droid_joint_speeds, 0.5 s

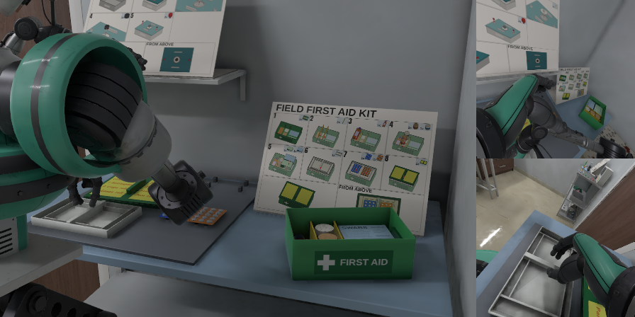R joints 49 3 -54 82 67 -81 -31, 389 145 60, -21 -1 -98, -4 100 0, 26, tips 15 26 125, 24 68 125, 7 67 125, -10 40 66, -21 39 59. L joints 50 41 -19 127 76 -70 67, 439 34 386, -11 -83 -55, -98 17 -7, 96, tips 15 12 123, 21 -106 124, 4 -106 125, -13 -107 122, -28 -104 102. Torso joints 265. Base. Camera -470 -656 507, 87 39 -29, 41 -91 -1

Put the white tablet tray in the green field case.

[-0.04, 0.00, -0.02, -0.09, -0.01, 0.06, -0.13, 0.72, 0.000, 0.000, 0.000, 0.000, 0.000, 0.000, 0.000, 0.000, 0.000, 0.000, 0.000, 0.000, 0.000, 0.000, 0.000, 0.00, 0.00, 0.00, 0.00, 0.00, 0.00, 0.00, 0.00, 0.000, 0.000, 0.000, 0.000, 0.000, 0.000, 0.000, 0.000, 0.000, 0.000, 0.000, 0.000, 0.000, 0.000, 0.000, 0.000, 0.000, 0.000, 0.000]
